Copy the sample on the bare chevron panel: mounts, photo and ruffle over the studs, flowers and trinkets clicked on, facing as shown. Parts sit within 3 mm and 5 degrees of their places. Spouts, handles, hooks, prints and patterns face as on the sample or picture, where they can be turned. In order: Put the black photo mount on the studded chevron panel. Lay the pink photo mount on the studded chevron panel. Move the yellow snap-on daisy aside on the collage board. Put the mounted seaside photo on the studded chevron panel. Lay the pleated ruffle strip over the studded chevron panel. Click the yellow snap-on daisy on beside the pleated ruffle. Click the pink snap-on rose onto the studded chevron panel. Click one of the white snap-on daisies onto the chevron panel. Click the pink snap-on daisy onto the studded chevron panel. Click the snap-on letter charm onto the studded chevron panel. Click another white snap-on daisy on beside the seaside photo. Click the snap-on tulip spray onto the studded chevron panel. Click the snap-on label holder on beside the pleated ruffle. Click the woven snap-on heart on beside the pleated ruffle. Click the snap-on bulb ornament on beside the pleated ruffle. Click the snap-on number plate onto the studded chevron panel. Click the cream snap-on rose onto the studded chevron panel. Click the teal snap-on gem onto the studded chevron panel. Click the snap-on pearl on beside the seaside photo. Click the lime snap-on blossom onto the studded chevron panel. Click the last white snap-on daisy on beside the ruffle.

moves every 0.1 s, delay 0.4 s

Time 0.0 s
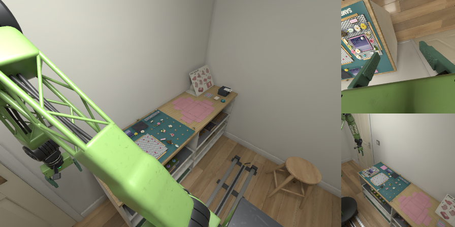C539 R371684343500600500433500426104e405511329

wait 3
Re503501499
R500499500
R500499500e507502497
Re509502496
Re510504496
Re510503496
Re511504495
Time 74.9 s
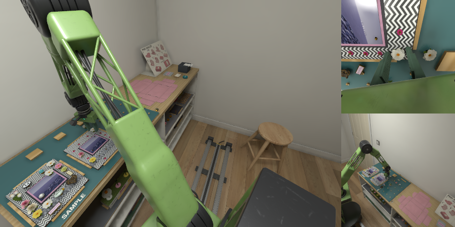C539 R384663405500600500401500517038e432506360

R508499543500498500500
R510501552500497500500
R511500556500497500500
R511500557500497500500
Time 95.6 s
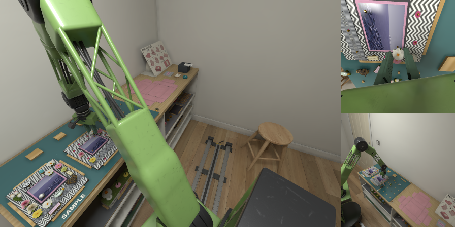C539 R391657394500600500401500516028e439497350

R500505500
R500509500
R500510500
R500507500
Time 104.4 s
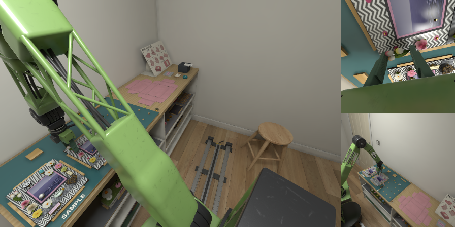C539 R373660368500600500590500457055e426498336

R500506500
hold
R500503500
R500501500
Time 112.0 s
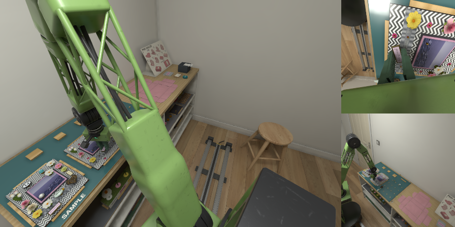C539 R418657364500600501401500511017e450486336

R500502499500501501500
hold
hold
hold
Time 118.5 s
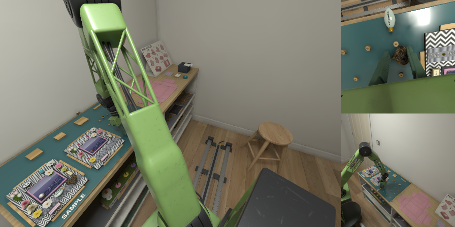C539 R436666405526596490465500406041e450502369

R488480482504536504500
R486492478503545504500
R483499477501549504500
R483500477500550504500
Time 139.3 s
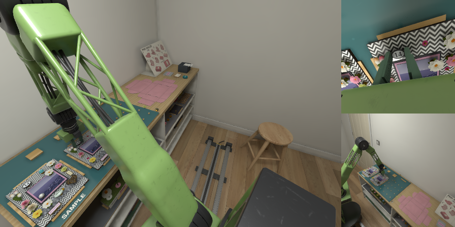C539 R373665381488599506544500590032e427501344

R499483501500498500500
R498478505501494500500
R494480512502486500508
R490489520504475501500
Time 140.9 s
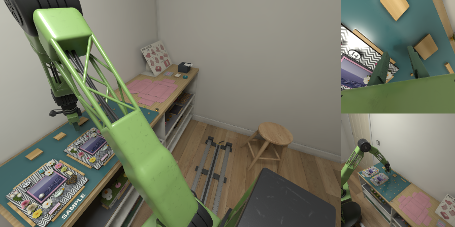C539 R360656407478597510438478575046e429504353

R487500528511466499500
R487499527511466498500
R486499527512466498500
R487500528512466498500
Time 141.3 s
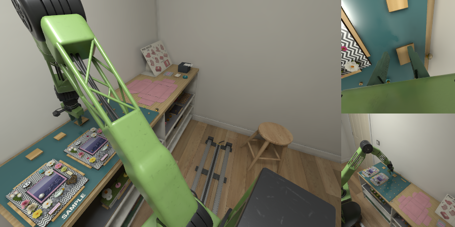C539 R354656418475596512410472532046e428508359

R487500528512467498500
R487499528513466498500
R486500528514466497500
R486501528514466497500
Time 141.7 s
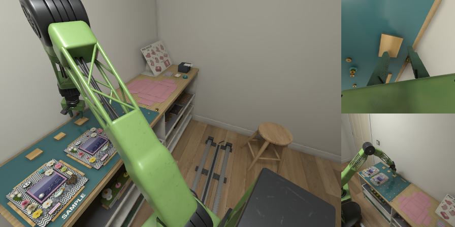C539 R349656430470594514406474480046e426513365

R487503528514467497500
R489508525512471498500
R492509516508481499500
R496508507505490499500
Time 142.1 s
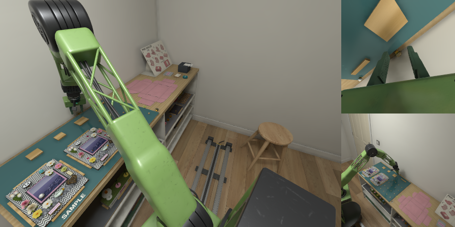C539 R343655442467593516427486433046e425518371

R499505502
hold
hold
hold
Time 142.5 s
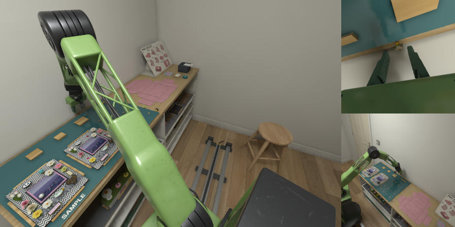C539 R339659451463592517455499410046e423524377

hold
R498504501
R496509502
R494514503
R494515503
R494515503
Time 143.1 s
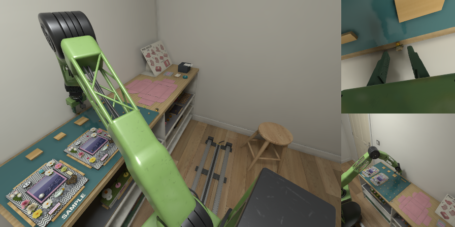C539 R339659451463591518457500410046e422525378

R495513503
R496510502
R497507501
hold
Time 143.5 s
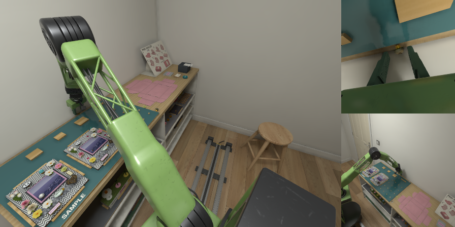C539 R337664452464591518457500410046e419529380

R500500500
R500500500500500500483
hold
hold
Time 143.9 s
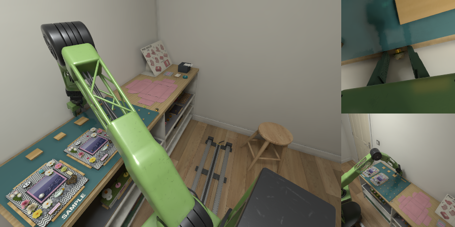C539 R335669453463591518457500410046e417533381

hold
hold
hold
hold
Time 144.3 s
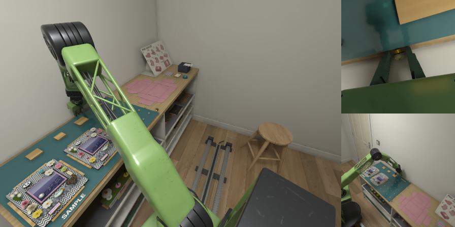C539 R335669453463591518457500410034e417533381

hold
R502496499
R503492499500500500497
R506486498500500500496
R507484496500499500509
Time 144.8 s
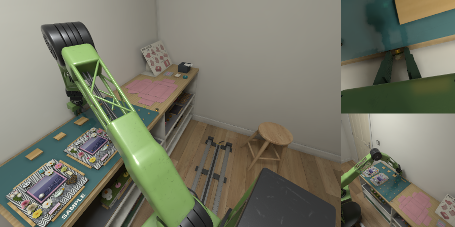C539 R335669453463591518457500410029e417533381

R506484494500497500500
R503485492499495500500
R505485482497488500500
R509482470496480500500
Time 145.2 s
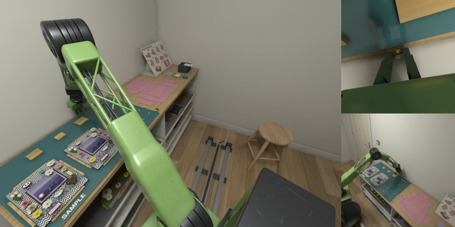C539 R336665452463591518457500410028e419530380

R511485464496475501500
R511494462496474502500
R512499462495473503500
R512499460495472505500
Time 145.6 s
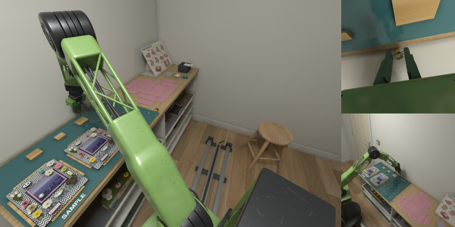C539 R339658446461592510469498405029e422525377

R513499458495471507500
R513500456496471508500
R514502455496471510500
R514504455495472512500
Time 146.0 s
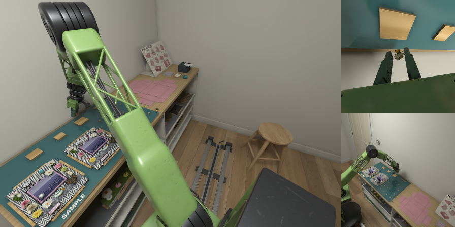C539 R344655430458590490508492401029e427519375

R514510457496473514500
R513517459496475515500
R510519468497480512500
R507514481498488507500
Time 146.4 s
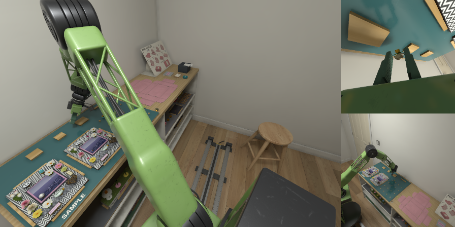C539 R349655412456583467549491413029e430517375

R504506491499495503500
R502503497499498501500
hold
R500501500
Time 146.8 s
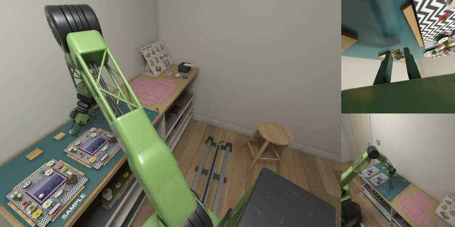C539 R354662397455573449574499433029e428521378

hold
hold
R500503500
R500506500
R500506500
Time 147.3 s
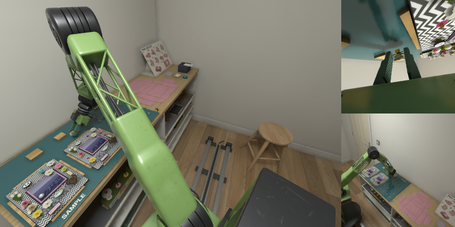C539 R355663395455572447576500435029e427523379

R500504500500500500512
hold
hold
hold
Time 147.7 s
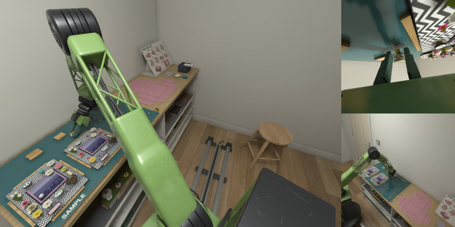C539 R355664395455572447576500435029e427523380

hold
hold
hold
hold
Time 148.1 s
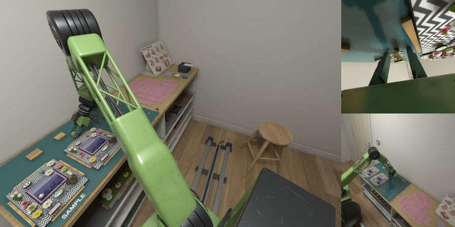C539 R355665395455572447576500435041e426524380

hold
hold
R499498501500500500505
R498496501
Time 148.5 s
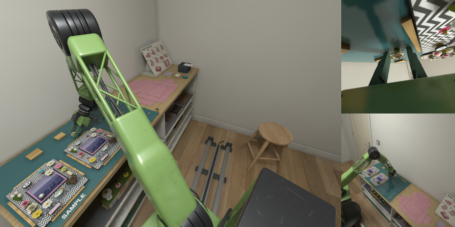C539 R355665395455572447576500435041e426524380

R499492501
R500488500
R500482500501501499500
R500480500501502497500
R501487501503505491500
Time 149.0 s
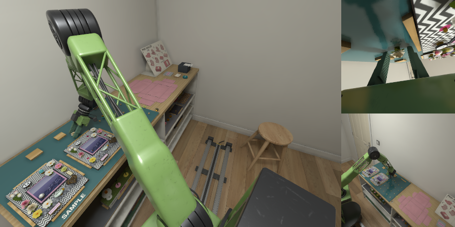C539 R354664396455572447576500435046e427524380

R502497502505509486500
R501502501508512483500
R502502501509513481500
R502503502510514481500
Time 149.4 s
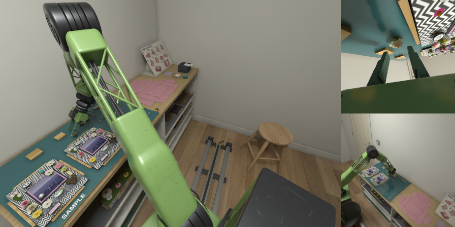C539 R354657396456573448575499434046e429519376

R502503503510514482500
R503502502511514484500
R503502503511514485500
R503501502511514487500
